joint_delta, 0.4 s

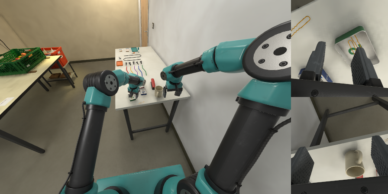R joints -9 19 116 -25 52 26, 527 -270 216, 0 0 -100, 0 100 0, 94. L joints -23 60 77 -23 54 10, 719 -6 55, 0 0 -100, 47 88 0, 44. Camera 51 -12 685, 71 -10 -70, -15 -99 0

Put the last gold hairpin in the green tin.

L484488539497481361500
